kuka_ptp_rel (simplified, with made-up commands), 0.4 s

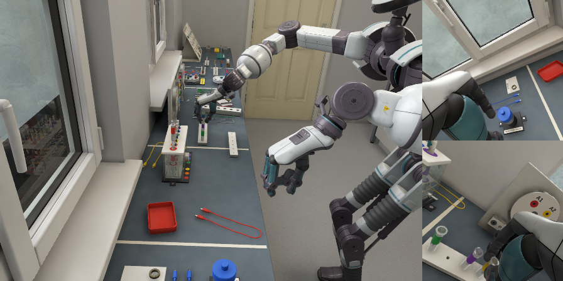R joints 114 48 -113 101 38 -51 76, 814 -222 77, 10 -7 -99, 99 4 10, 4, tips 22 44 153, 34 70 155, 9 67 154. L joints 107 105 -77 120 70 -65 42, 525 626 308, 0 1 -100, -93 -38 0, 15, tips 22 -34 153, 23 -83 155, 9 -54 93. Torso joints 471. Base. Camera 643 1279 777, 8 -88 -48, -99 -11 4

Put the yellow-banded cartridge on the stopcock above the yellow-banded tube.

R: PTP_REL {A1 3.92, A2 0.60, A3 0.63, A4 1.91, A5 4.58, A6 -2.26, A7 -2.68}
R: GRIP(0.0)
R: SET_thumb({thumb_x 0.1, thumb_y 0.9, thumb_z -0.8})
R: SET_index({index_x -0.1, index_y -1.0, index_z -0.4})
L: PTP_REL {A1 -0.11, A2 0.04, A3 -0.20, A4 0.00, A5 -0.09, A6 0.18, A7 0.03}
L: GRIP(14.4)
SET_torso({t1 1.2})
